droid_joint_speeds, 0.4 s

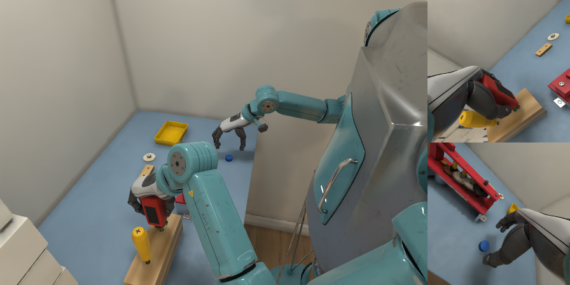R joints -5 26 -7 120 16 -68 15, 401 -265 67, 0 0 -100, 100 8 0, 70, tips 15 4 124, 24 90 126, 7 89 125. L joints 30 14 -37 110 1 -93 42, 489 113 156, 1 0 -100, -100 -7 -1, 36, tips 15 -19 124, 24 -70 125, 6 -70 126. Torso joints 372. Base. Camera 251 419 657, 23 -74 -63, -96 -29 0

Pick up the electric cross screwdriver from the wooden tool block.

[0.31, 0.09, 0.14, 0.47, 0.34, -0.73, 0.13, 0.27, 0.000, 0.000, 0.000, 0.000, 0.000, 0.000, 0.000, 0.000, 0.000, 0.07, -0.02, 0.03, 0.08, 0.03, -0.15, -0.03, 0.78, 0.002, -0.011, -0.005, -0.002, 0.008, -0.002, 0.001, 0.005, -0.003, 0.000, 0.000, 0.000, 0.000]
